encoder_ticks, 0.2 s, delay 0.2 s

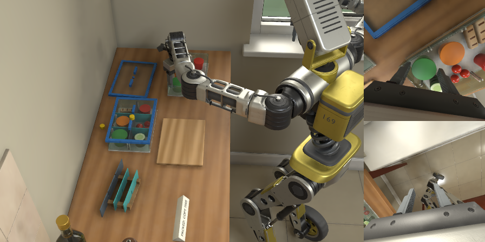R joints 87 83 -67 132 -76 105 108, 294 -312 171, 0 0 -100, -84 -55 0, 48. L joints 87 17 -92 55 89 -86 31, 580 131 53, 0 -1 -100, -12 -99 0, 69. Torso joints 401. Base. Camera -454 1140 1305, 49 -49 -72, -72 -70 -2
3043,2991,1284,3554,1179,3246,3279,48,3039,2245,1007,2671,3064,1067,2397,69,401,0,0,2048

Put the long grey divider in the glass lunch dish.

3043,2991,1284,3554,1179,3246,3279,48,3046,2247,1010,2675,3065,1059,2399,74,401,0,0,2048
